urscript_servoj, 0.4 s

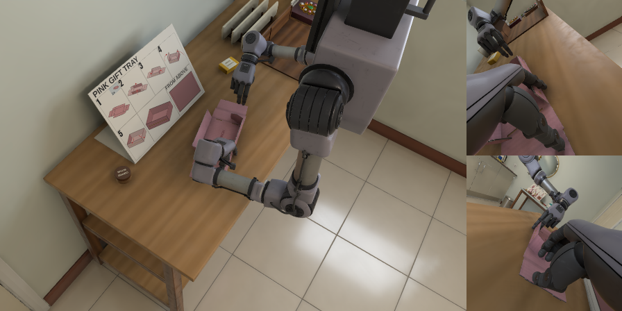R joints 1 21 66 -99 94 63, 333 -200 42, -6 42 -90, -12 90 43, 28, tips 15 25 124, 22 68 126, 5 68 125, -11 40 66, -27 38 59. L joints -12 2 94 -140 87 87, 277 76 15, -7 -2 -100, 1 100 -2, 91, tips 15 6 125, 25 -99 127, 5 -101 124, -11 -41 62, -27 -38 57. Torso joints 561. Base. Camera 10 874 1292, 17 -54 -82, -92 -40 7
servoj([0.0140, 0.3722, 1.1526, -1.7254, 1.6363, 1.1076]) # right
rq_move(181) # right
set_thumb([0.015, 0.025, 0.124]) # right
set_index([0.022, 0.068, 0.126]) # right
set_middle([0.005, 0.068, 0.125]) # right
set_ring([-0.011, 0.040, 0.066]) # right
set_little([-0.027, 0.038, 0.059]) # right
servoj([-0.2056, 0.0277, 1.6387, -2.4468, 1.5223, 1.5165]) # left
rq_move(13) # left
set_thumb([0.015, 0.006, 0.125]) # left
set_index([0.025, -0.099, 0.127]) # left
set_middle([0.005, -0.101, 0.124]) # left
set_ring([-0.011, -0.041, 0.062]) # left
set_little([-0.027, -0.038, 0.057]) # left
set_torso([0.561])
set_base([0.000, 0.000, 0.0000])

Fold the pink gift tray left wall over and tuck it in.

servoj([0.0274, 0.3428, 1.0818, -1.7569, 1.6180, 1.0519]) # right
rq_move(184) # right
set_thumb([0.015, 0.025, 0.125]) # right
set_index([0.022, 0.068, 0.125]) # right
set_little([-0.027, 0.038, 0.060]) # right
servoj([-0.2041, 0.0224, 1.6230, -2.4720, 1.5139, 1.5205]) # left
rq_move(54) # left
set_thumb([0.015, 0.003, 0.125]) # left
set_index([0.025, -0.098, 0.127]) # left
set_middle([0.005, -0.098, 0.125]) # left
set_ring([-0.011, -0.041, 0.059]) # left
set_little([-0.027, -0.039, 0.054]) # left
set_base([0.000, 0.000, -0.0001])
